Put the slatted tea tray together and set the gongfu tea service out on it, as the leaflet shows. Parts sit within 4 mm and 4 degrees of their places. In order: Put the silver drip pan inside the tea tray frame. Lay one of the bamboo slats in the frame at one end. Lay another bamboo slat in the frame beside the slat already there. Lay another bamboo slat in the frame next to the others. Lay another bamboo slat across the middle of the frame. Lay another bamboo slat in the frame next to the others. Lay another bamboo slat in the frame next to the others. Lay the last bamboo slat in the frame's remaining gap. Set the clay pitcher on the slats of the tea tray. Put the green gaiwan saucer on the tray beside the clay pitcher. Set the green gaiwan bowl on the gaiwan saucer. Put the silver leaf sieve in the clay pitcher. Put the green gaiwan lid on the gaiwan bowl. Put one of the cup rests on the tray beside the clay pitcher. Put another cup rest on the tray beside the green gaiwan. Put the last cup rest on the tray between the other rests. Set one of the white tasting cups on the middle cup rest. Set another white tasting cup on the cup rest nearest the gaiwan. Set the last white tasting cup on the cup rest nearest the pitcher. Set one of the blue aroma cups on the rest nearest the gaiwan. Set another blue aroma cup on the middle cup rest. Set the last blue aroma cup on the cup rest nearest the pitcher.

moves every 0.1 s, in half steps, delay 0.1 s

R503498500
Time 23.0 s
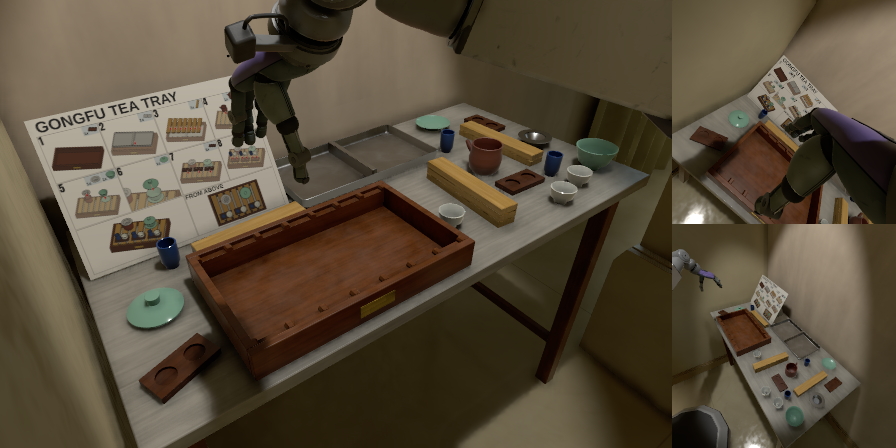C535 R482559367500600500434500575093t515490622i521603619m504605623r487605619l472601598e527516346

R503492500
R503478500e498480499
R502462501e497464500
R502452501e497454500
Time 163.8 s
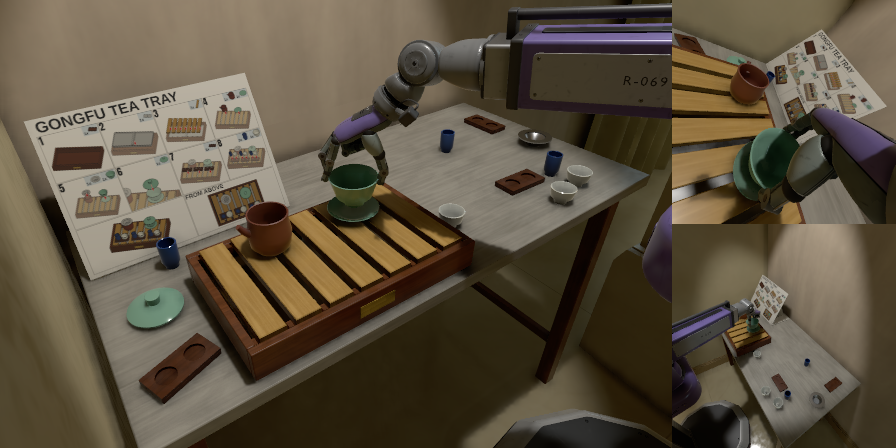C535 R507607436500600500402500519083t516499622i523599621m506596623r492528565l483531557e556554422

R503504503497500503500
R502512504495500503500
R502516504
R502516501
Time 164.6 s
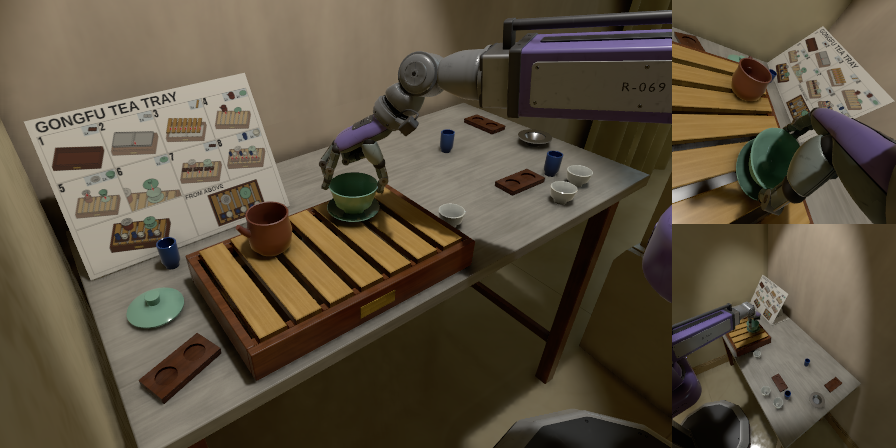C535 R507611436499600498402499519083t515499622i524599621m506596623r492528565l483531557e557558423

hold
hold
Rt500506500i500498500m500497500r500500499l500500501
Rt500501500i500501500m500501500r500500501l500500501
Rt500499500r499500500l501500500
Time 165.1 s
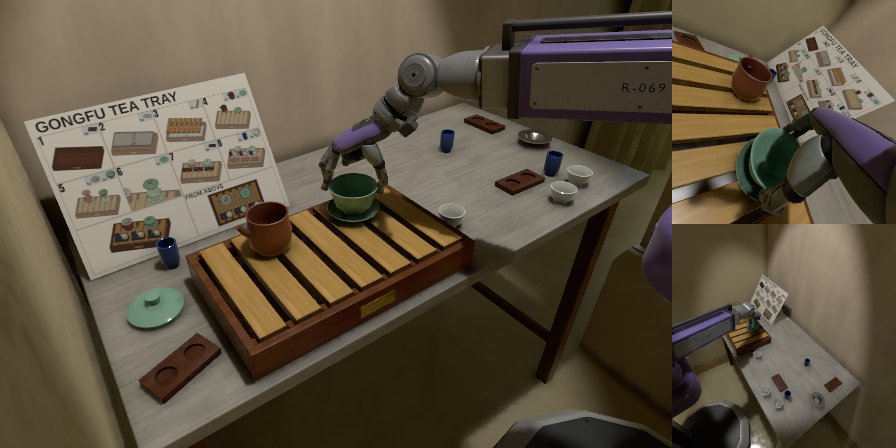C535 R507612437499600498402499519083t515499622i524599621m506596623r492528565l483531557e556558423

Rr500500499l501500500
Rt500499500i500501500m500501500r500500499
Rt500499500
Rt500494500i500502499m500505500r500500501l500500501
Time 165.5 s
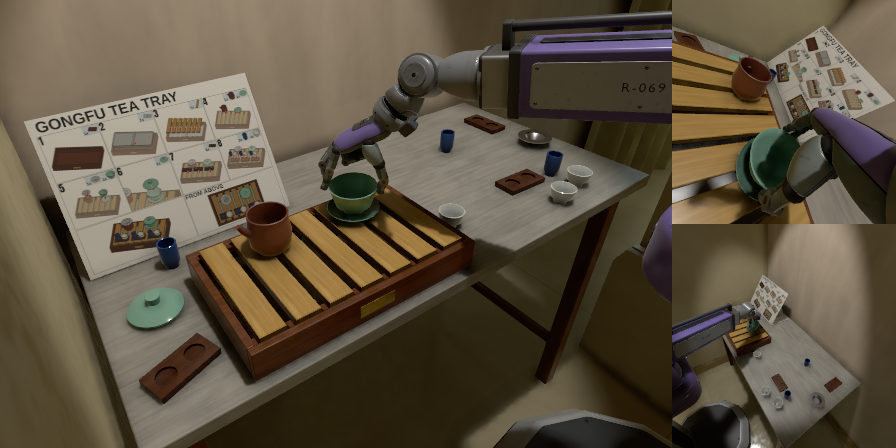C535 R507612437499600498402499519086t515498622i524600620m506598623r492528565l483531556e556558423

Rt500492500m500507500r499501505l499500505
Ri500502499r499501506l500499507
Rm500503500l500501507
Rr500501503l500501504
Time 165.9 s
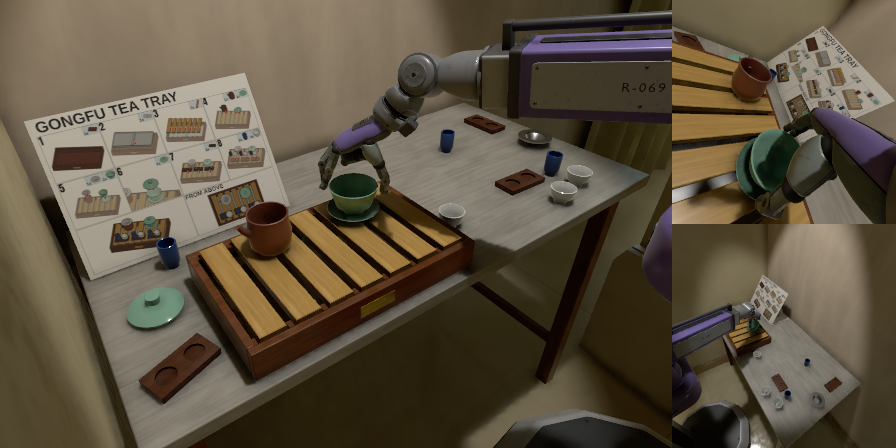C535 R507611437499600498402499519093t515490622i524603619m506605623r492529569l482530561e556558423

Rr500501503l500501503
Rr500501503
Rr500501503l500501502
R503488500r500501503l500501502
R503470500r500501503l500501505
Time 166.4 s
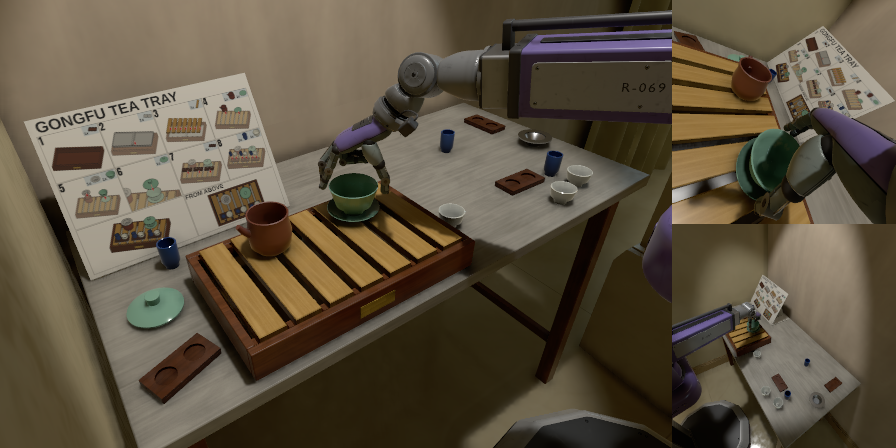C535 R507611437499600498402499519093t515490622i524603619m506605623r491530575l482531565e556558423

R508452506
R515442516
R531454537
R552482563
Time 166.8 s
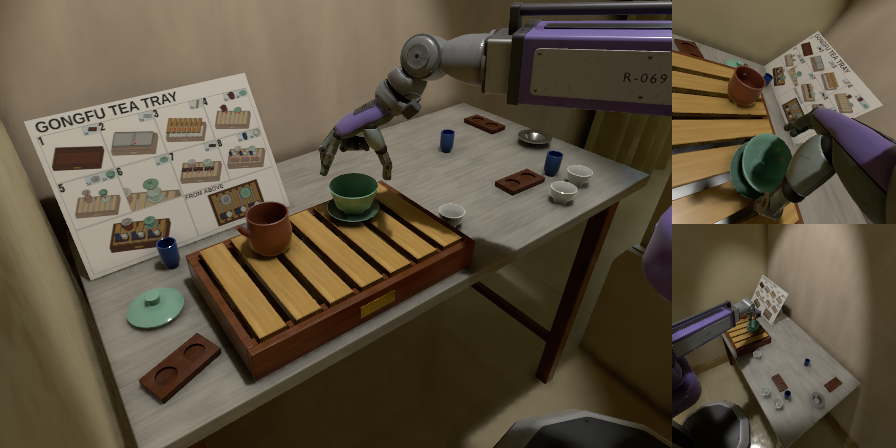C535 R508603438499600498402499519093t515490622i524603619m506605623r491531578l482532570e558551424

R570506581
R578516585
R580518582
R583518579
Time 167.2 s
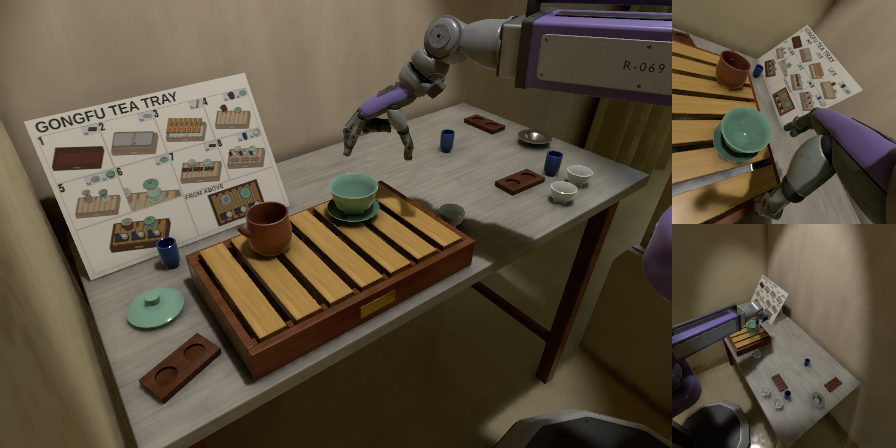C535 R520602453498600498402499519093t515490622i524603619m506605623r491532578l482532570e568551436

R585518576
R588518570
R592518568
R593516564503500497500
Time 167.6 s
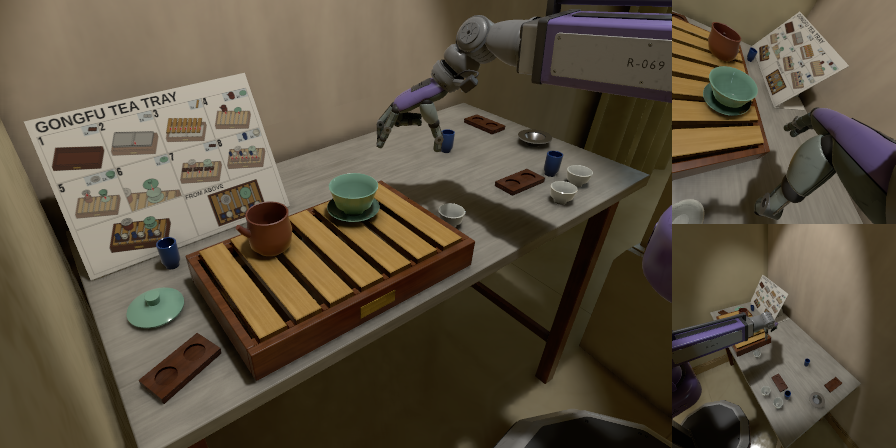C535 R538606468498600497402499519093t515490622i524603619m506605623r491532578l482532570e582554448

R596518561
R597518559
R596518561
R593518561
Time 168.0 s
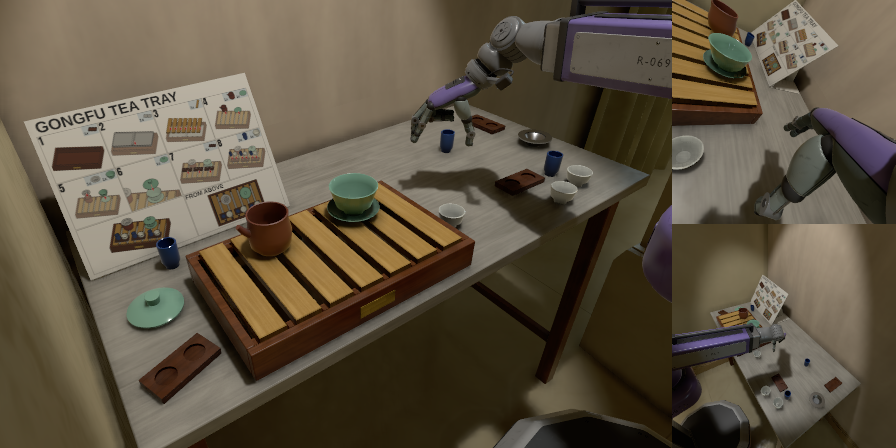C535 R557610481499600498402499519093t515490622i524603619m506605623r491532578l482532570e597557458

R592518565
R592518568
R588518570501500498500
R586520571
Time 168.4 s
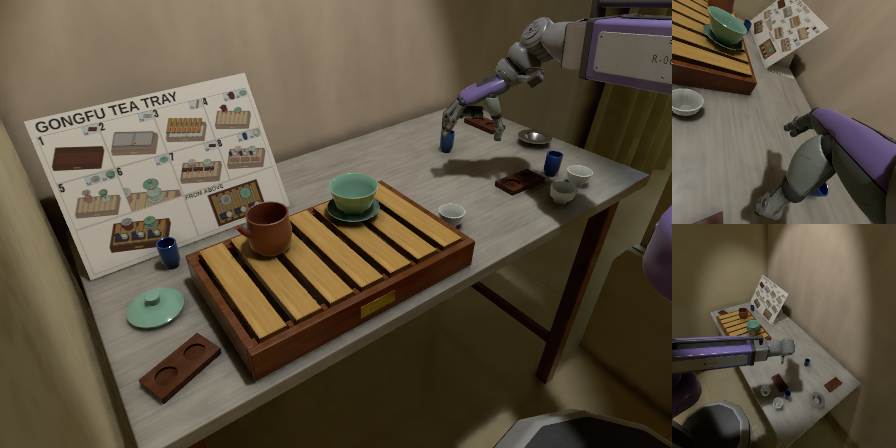C535 R576614494498600498402499519093t515490622i524603619m506605623r491532578l482532570e612560470

R586520571
R586518571
R586516571
R588518573
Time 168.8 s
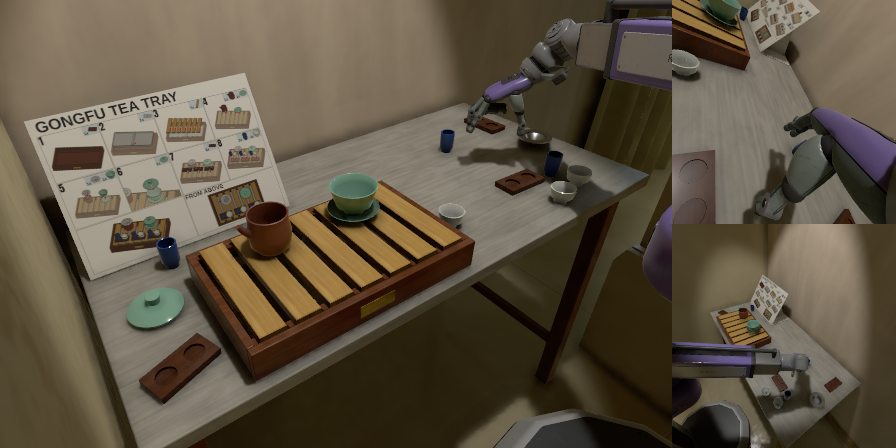C535 R594618509499600499402499519093t515490622i524603619m506605623r491532578l482532570e626564484

R586518571
R585518570503502497500
R586518571
R586518571501500498500
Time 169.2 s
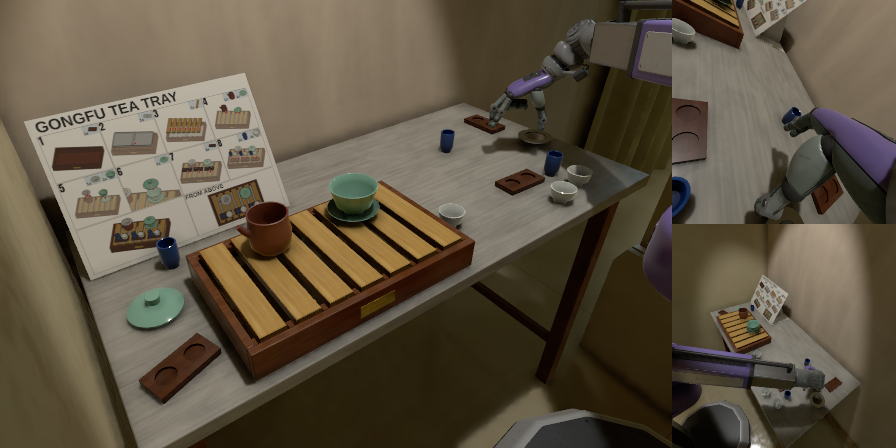C535 R612622524499600499402499519093t515490622i524603619m506605623r491532578l482532570e641568498

R579518565
R567516554
R548518539
R527520521
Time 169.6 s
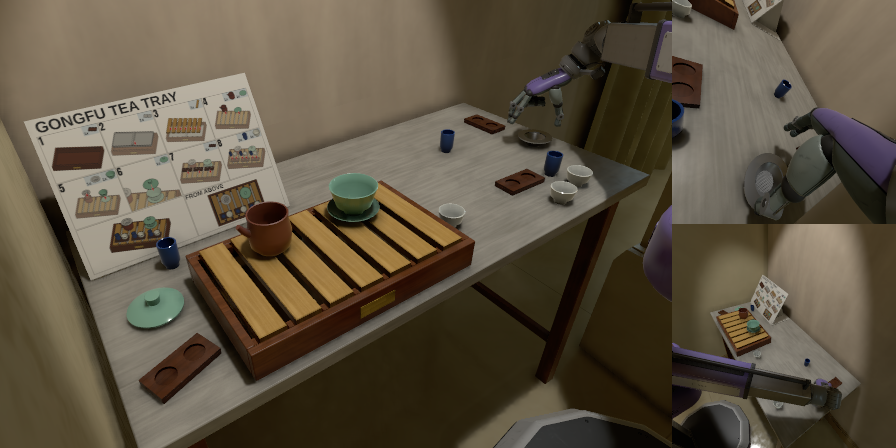C535 R628626538499600499402499519093t515490622i524603619m506605623r491532578l482532570e654571512

R508518506
hold
hold
hold
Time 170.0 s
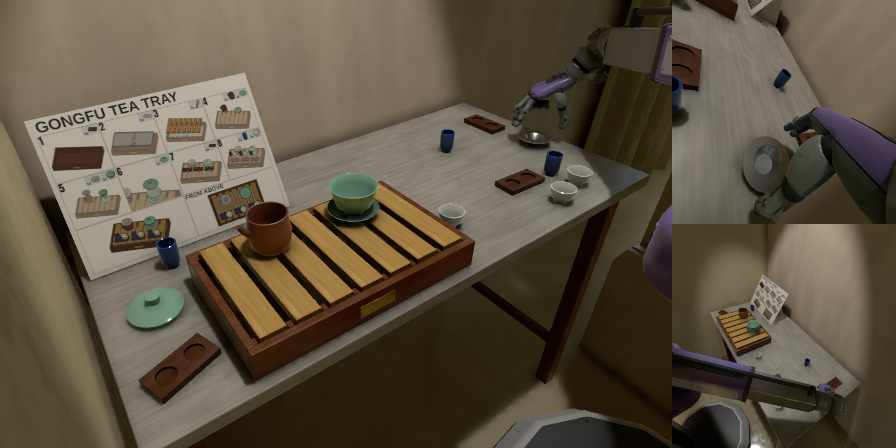C535 R632630541499600499402499519093t515490622i524603619m506605623r491532578l482532570e657575515

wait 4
R500498497
hold
R498498499
hold
hold
R500508497
R498518499501500498500
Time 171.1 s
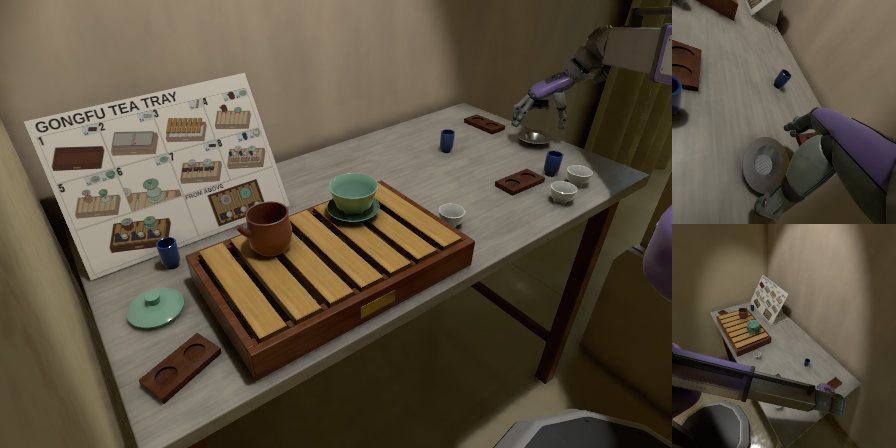C535 R631630541500600500402500519093t515490622i524603619m506605623r491532578l482532570e657574515

R498526499
R498530499
R500526497
R498516499
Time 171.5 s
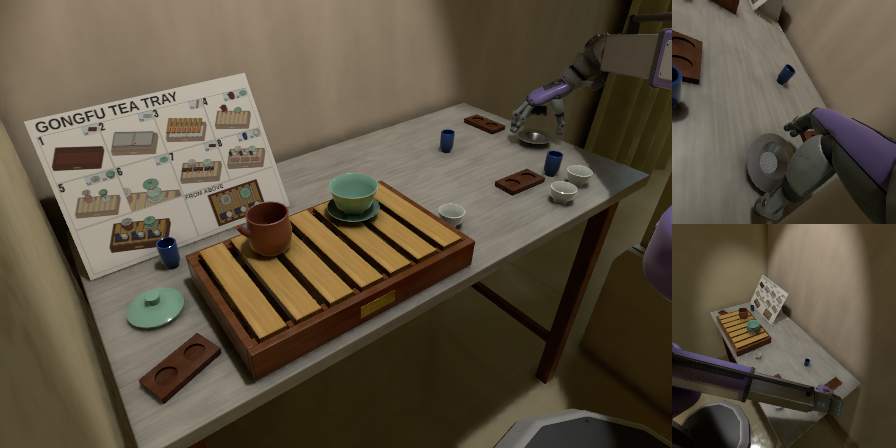C535 R631635540500600500402500519093t515490622i524603619m506605623r491532578l482532570e656579515

hold
R501502498
R501500498
hold
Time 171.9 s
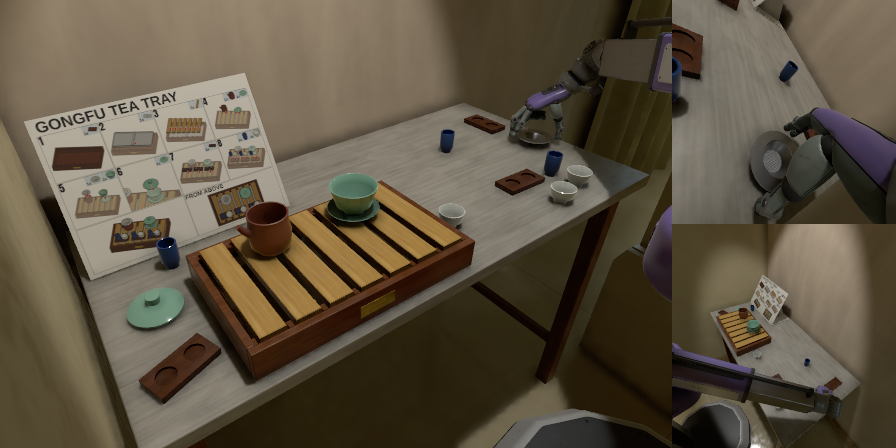C535 R631637540500600500402500519093t515490622i524603619m506605623r491532578l482532570e656581515

Rt500502500i500499501m500498500
Rt500506500i500495501m500494500
Rt500509500i500492502m500491500
Rt500510500i500491502m500490500
Rt500510500i500493502m500489500
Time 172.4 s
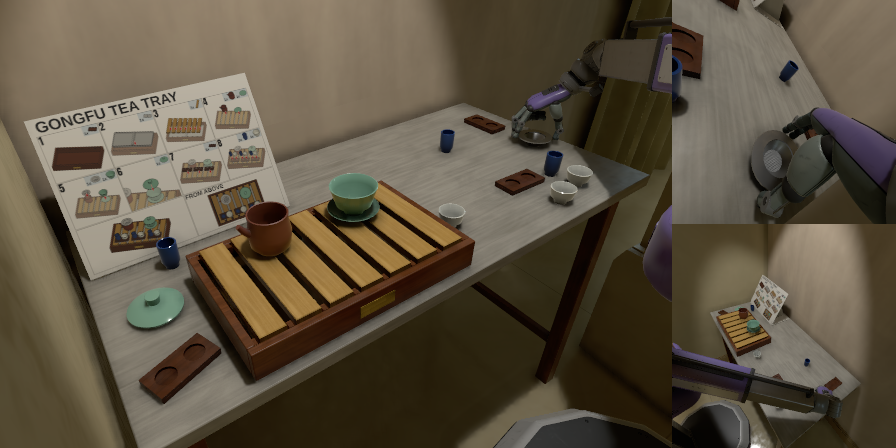C535 R631637540500600500402500519086t515497622i524597621m506598623r491532578l482532570e656581515

Rt500508500i500493502m500490500
Rt500503501i500487502m500501500r500499498
Rt500506501i499486502m500501500r500499496l501499497
Ri499488501l501499496
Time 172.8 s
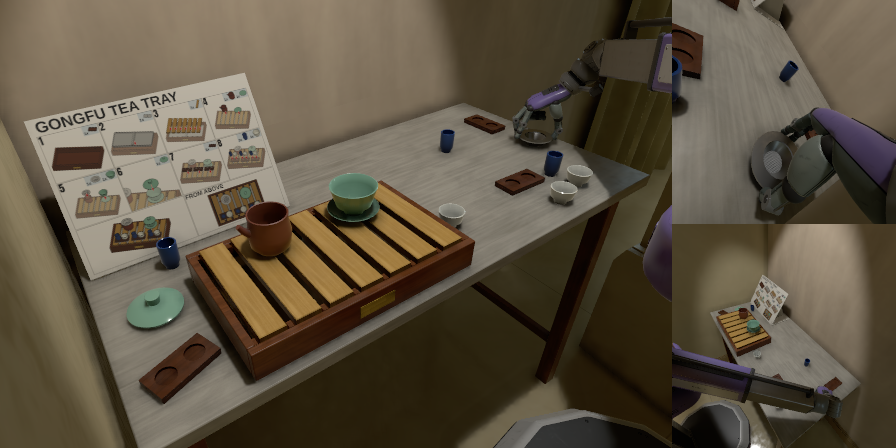C535 R631637540500600500402500519079t515499622i525592622m506592623r491531578l482532570e656581515

Rt501509501i499491501r500499496
Rr500499496l501499496
hold
Rt502509500r500499496l501500497
R500496500r500499496l501500498
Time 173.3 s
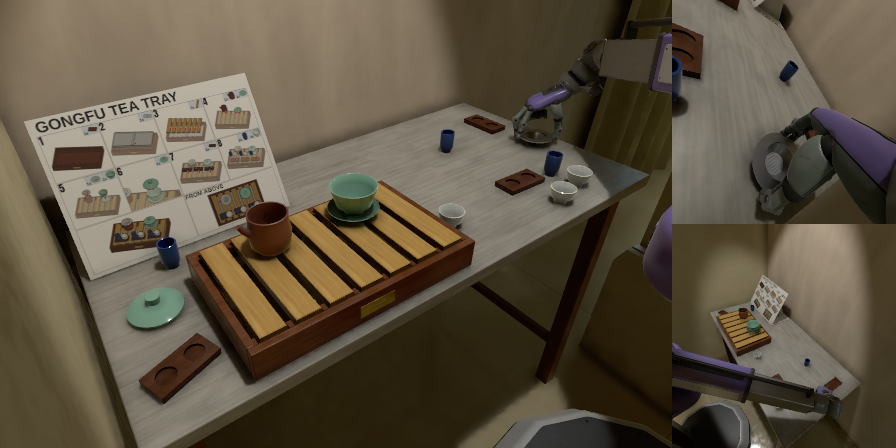C535 R631637540500600500402500519078t514499622i524590623m506593623r492530573l483530564e656581515

R500482500
R500464497t501507500r500500496l500500498
R500438497
R497418497
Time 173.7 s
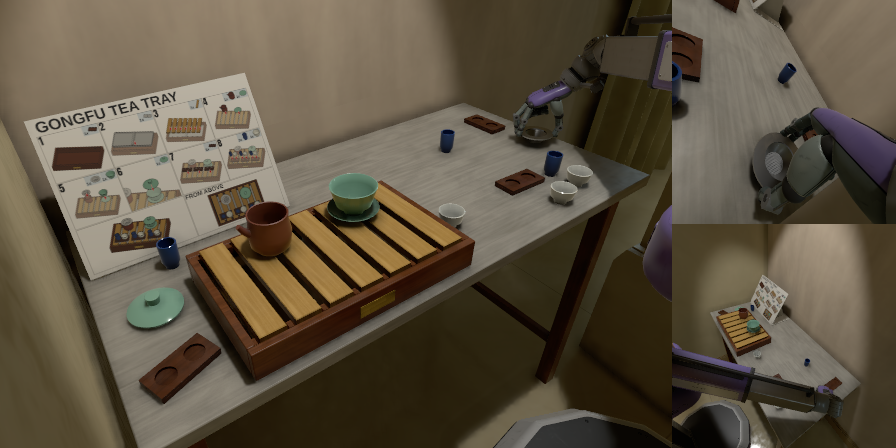C535 R631634540500600500402500519077t516500622i524591622m506593623r492529570l483530561e656578514

R491406492r500500497
R480408483
R460420466
R439438451
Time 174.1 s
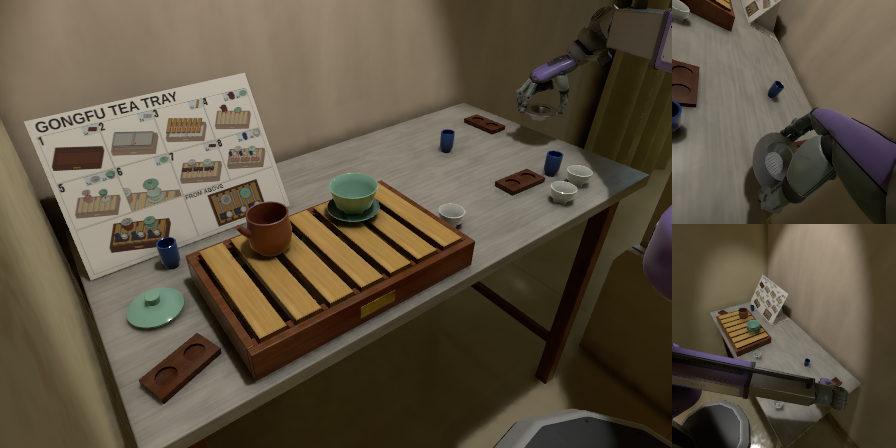C535 R629616539500600500402500519077t516500622i524591622m506593623r492529567l483531560e655563512

R424462438
R415480430
R412490427499500502500
R411490429
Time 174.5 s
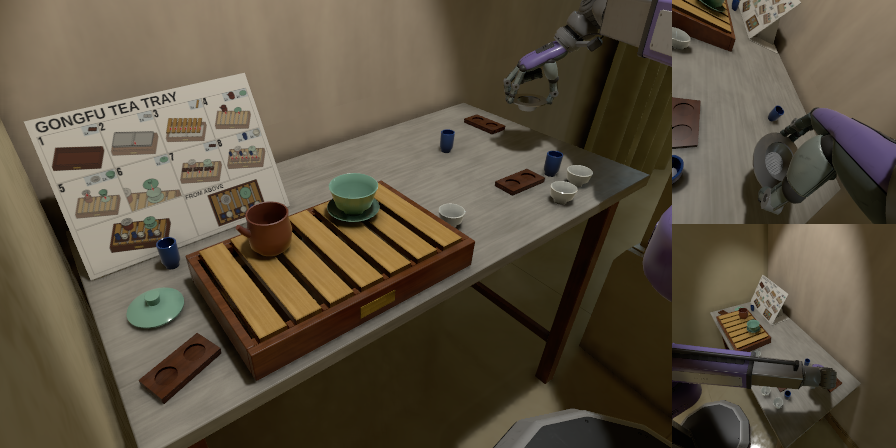C535 R615608527501600500402501519077t516500622i524591622m506593623r492529567l483530559e642555500

R411490429
R414490429
R412490427
R412488427
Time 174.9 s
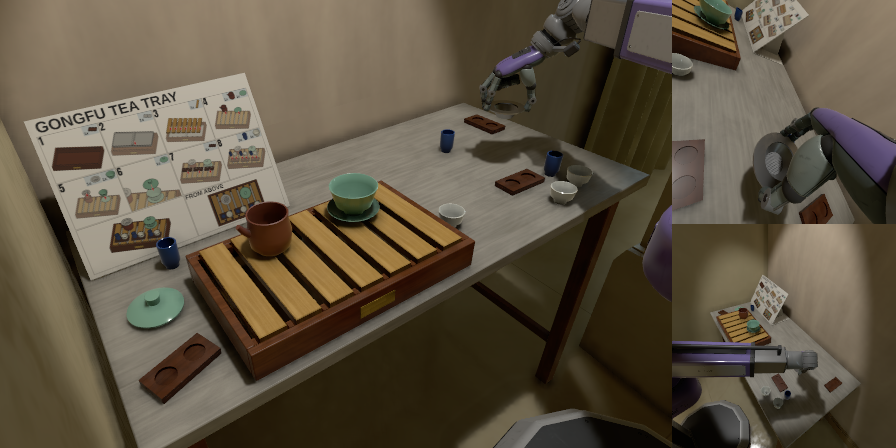C535 R596606513501600500402501519077t516500622i524591622m506593623r492529567l483530559e627553486

R412488430499500502500
R412490430
R412490430
R411490429
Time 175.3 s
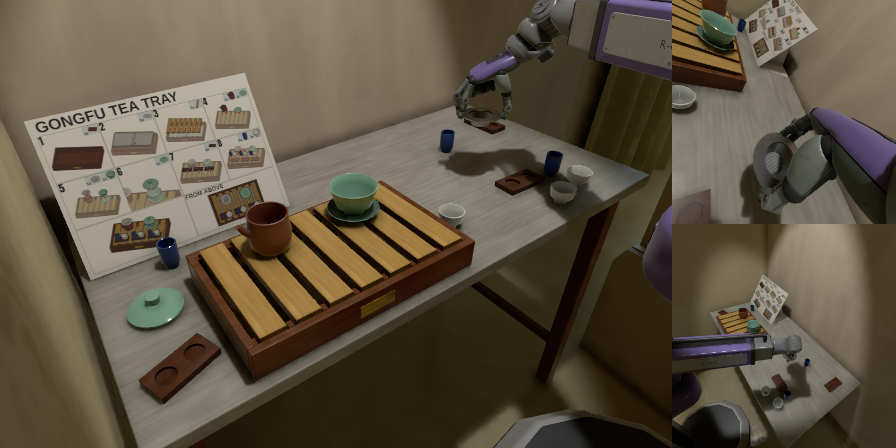C535 R580604500501600500402501519077t516500622i524591622m506593623r492529567l483530559e612552472

R411490432
R408490432
R408490435
R410490433
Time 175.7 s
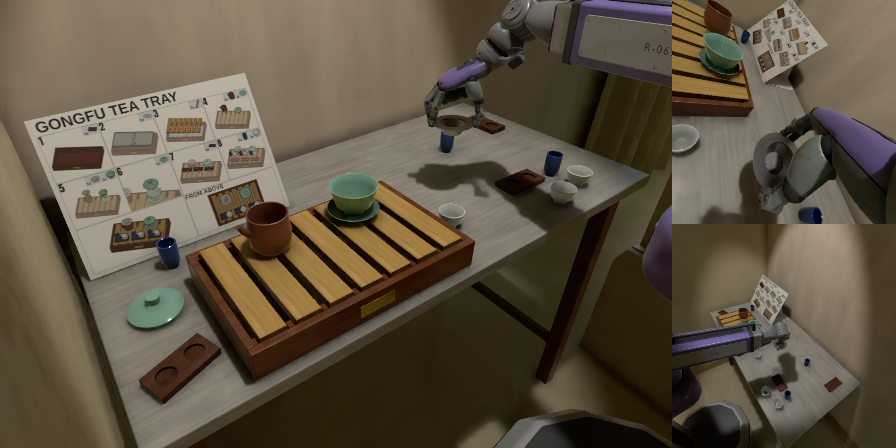C535 R559602484501600500402501519077t516500622i524591622m506593623r492529567l483530559e597550460

R410490433497500503500
R411490432
R409488431
R414488429
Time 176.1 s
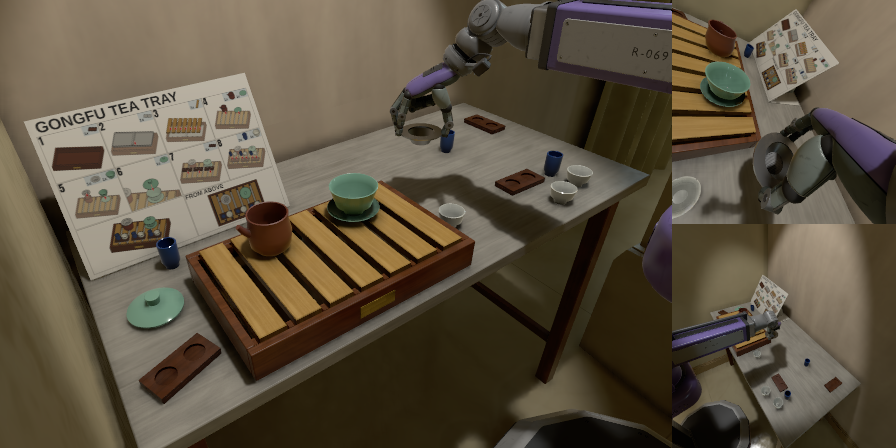C535 R539600470500600499402501519077t516500622i524591622m506593623r492529567l483530559e582549448

R415490427
R416490426
R417490424
R419488423
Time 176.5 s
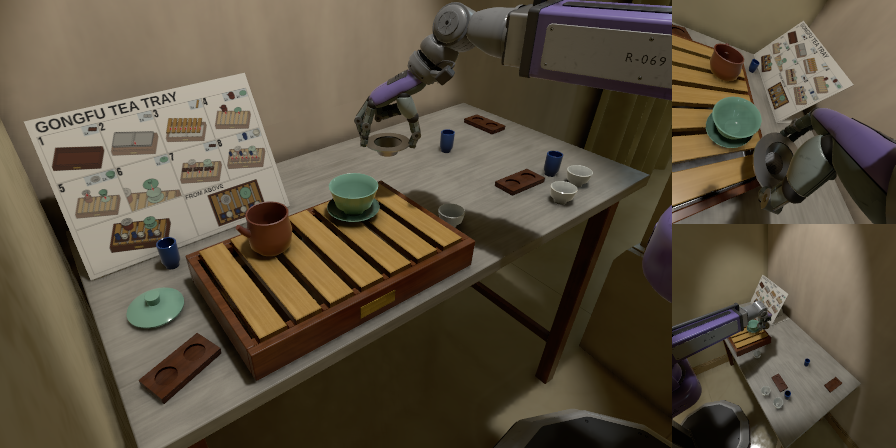C535 R521598455500600499402500519077t516500622i524591622m506593623r492529567l483530559e568547437

R419490425
R416490429
R414490429
R414488429
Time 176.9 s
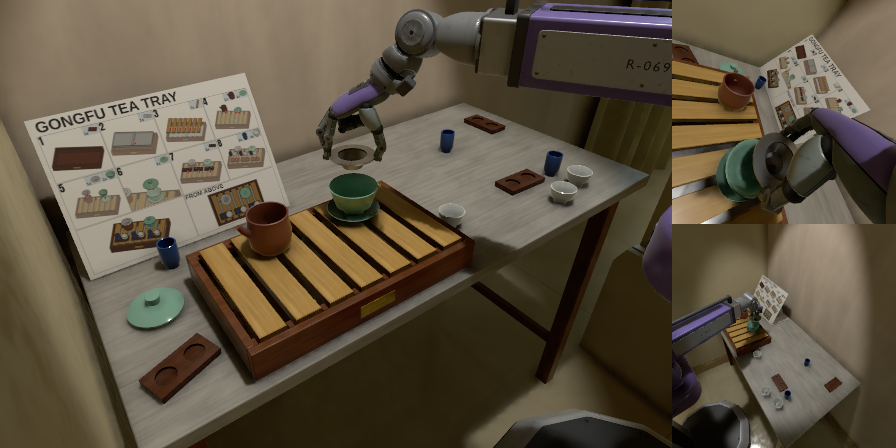C535 R504597439500600499402500519077t516500622i524591622m506593623r492529567l483530559e553546424

R414488429
R415488430
R417488431497500503500
R418492433
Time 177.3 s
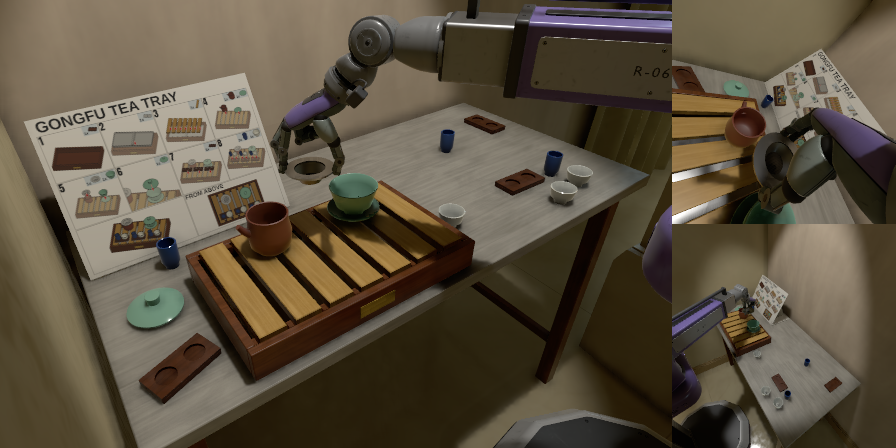C535 R485595424500600499402500519077t516500622i524591622m506593623r492529567l483530559e537544413

R432506444
R450520460
R474528478
R492524491
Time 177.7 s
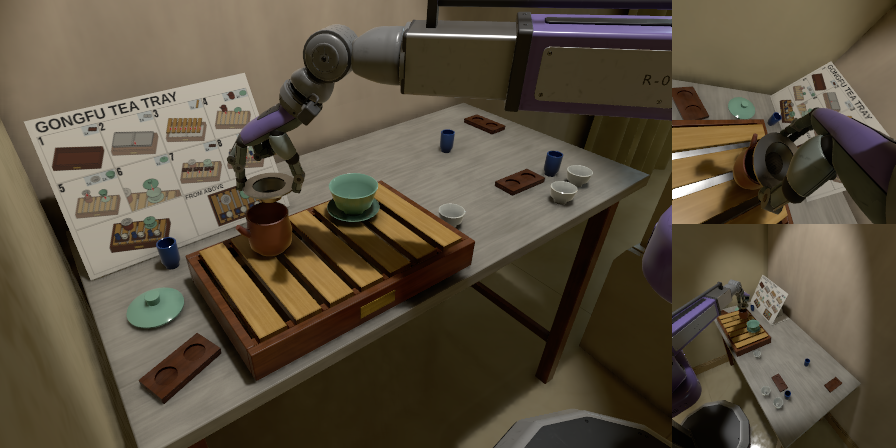C535 R470596412500600498402500520077t516500622i524591622m506593623r492529567l483530559e523545404

R503514500t500507501
hold
hold
hold
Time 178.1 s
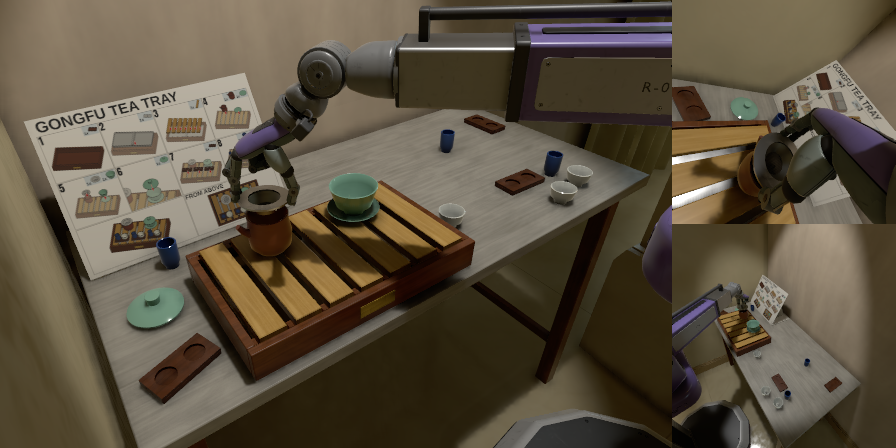C535 R469600411499600498402500519077t515499622i524590623m506593623r492529567l483530559e522549404

hold
hold
hold
R503498503
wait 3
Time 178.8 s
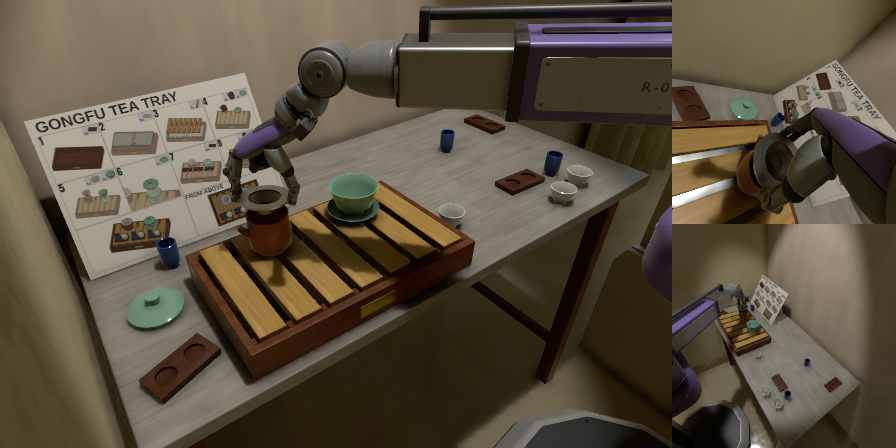C535 R469600411499600498402500519077t515499622i524590623m506593623r492529567l483530559e522549404

R504500498504500498500
R504504498508500499500
R503508500511500499500
R503514500511498499500
R503522500
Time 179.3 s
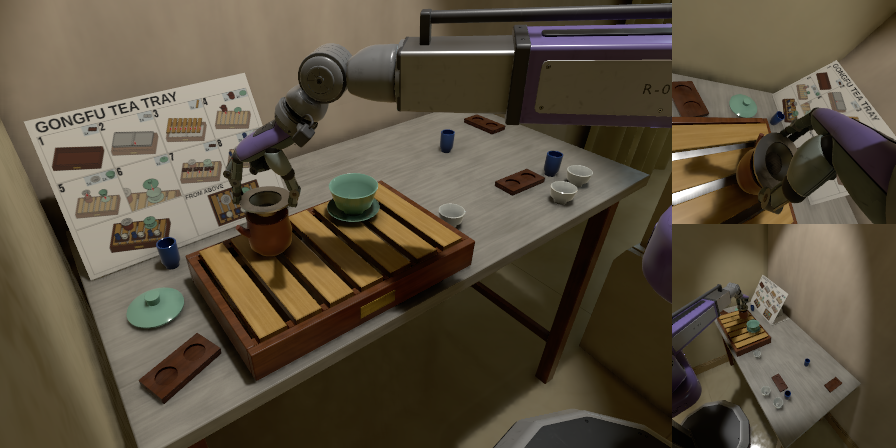C535 R470601411500600503402499519077t515499622i524590623m506593623r492529567l483530559e522550402

R503528500503500500500
R503524500
R503516500
hold
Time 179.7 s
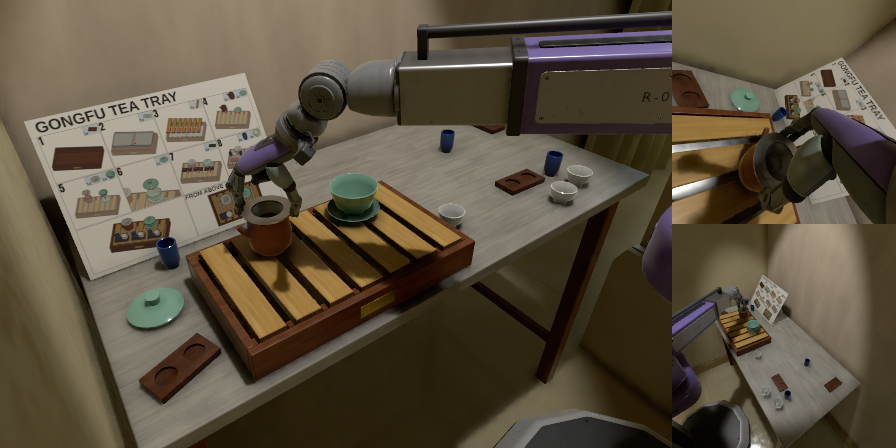C535 R470606411500600506402499519077t515499622i524590623m506593623r492529567l483530559e522554401

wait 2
Rt501507500i499495500
Rt500502500i500498500r500500499
Rt500499500i500501500r500500499l500500499
Rm500501500r499500500l499500500
Rt500499500m500502500r499500500l500500501
